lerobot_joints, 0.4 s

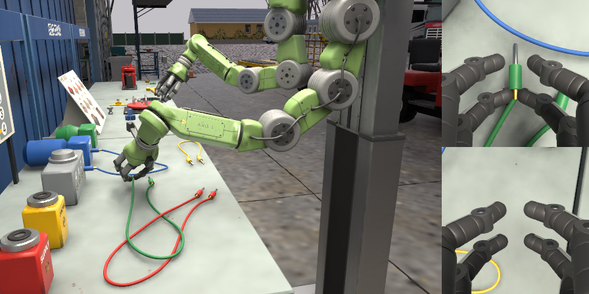R joints 51 -14 81 53 79 -123 80, 495 -480 199, 62 16 -77, 25 -97 0, 16, tips 18 -16 147, 18 16 146, -18 16 147, -18 -16 147. L joints -7 9 31 63 62 -94 64, 629 -6 47, 32 -59 -74, -88 -47 0, 20, tips 18 18 147, 18 -18 147, -18 -10 144, -18 10 145. Torso joints 740. Base. Camera 597 1068 427, -21 -94 -28, -98 22 -1
{"right_j1.pos": 51.4, "right_j2.pos": -13.8, "right_j3.pos": 81.0, "right_j4.pos": 53.1, "right_j5.pos": 78.9, "right_j6.pos": -122.8, "right_j7.pos": 79.7, "right_grip.pos": 12, "right_thumb_x.pos": 18.4, "right_thumb_y.pos": -15.6, "right_thumb_z.pos": 146.6, "right_index_x.pos": 18.4, "right_index_y.pos": 16.0, "right_index_z.pos": 146.3, "right_middle_x.pos": -18.4, "right_middle_y.pos": 16.3, "right_middle_z.pos": 146.9, "right_ring_x.pos": -18.4, "right_ring_y.pos": -16.2, "right_ring_z.pos": 146.9, "left_j1.pos": -6.6, "left_j2.pos": 9.4, "left_j3.pos": 31.1, "left_j4.pos": 63.5, "left_j5.pos": 62.4, "left_j6.pos": -94.0, "left_j7.pos": 63.9, "left_grip.pos": 16, "left_thumb_x.pos": 18.4, "left_thumb_y.pos": 18.1, "left_thumb_z.pos": 146.8, "left_index_x.pos": 18.4, "left_index_y.pos": -17.9, "left_index_z.pos": 146.8, "left_middle_x.pos": -18.4, "left_middle_y.pos": -9.5, "left_middle_z.pos": 144.4, "left_ring_x.pos": -18.4, "left_ring_y.pos": 9.9, "left_ring_z.pos": 144.5, "t1.pos": 739.5, "forward.pos": 0.0, "left.pos": 0.0, "turn_left.pos": 0.0}

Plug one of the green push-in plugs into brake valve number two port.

{"right_j1.pos": 51.3, "right_j2.pos": -13.8, "right_j3.pos": 81.0, "right_j4.pos": 53.1, "right_j5.pos": 78.8, "right_j6.pos": -122.8, "right_j7.pos": 79.7, "right_grip.pos": 12, "right_thumb_x.pos": 18.4, "right_thumb_y.pos": -15.7, "right_thumb_z.pos": 146.6, "right_index_x.pos": 18.4, "right_index_y.pos": 16.1, "right_index_z.pos": 146.2, "right_middle_x.pos": -18.4, "right_middle_y.pos": 16.8, "right_middle_z.pos": 147.2, "right_ring_x.pos": -18.4, "right_ring_y.pos": -16.1, "right_ring_z.pos": 147.0, "left_j1.pos": -6.5, "left_j2.pos": 7.2, "left_j3.pos": 36.2, "left_j4.pos": 66.3, "left_j5.pos": 65.0, "left_j6.pos": -100.1, "left_j7.pos": 69.7, "left_grip.pos": 16, "left_thumb_x.pos": 18.4, "left_thumb_y.pos": 18.2, "left_thumb_z.pos": 146.8, "left_index_x.pos": 18.4, "left_index_y.pos": -18.0, "left_index_z.pos": 146.8, "left_middle_x.pos": -18.4, "left_middle_y.pos": 3.9, "left_middle_z.pos": 137.8, "left_ring_x.pos": -18.4, "left_ring_y.pos": -4.2, "left_ring_z.pos": 137.8, "t1.pos": 739.5, "forward.pos": 0.2, "left.pos": 0.0, "turn_left.pos": 0.0}
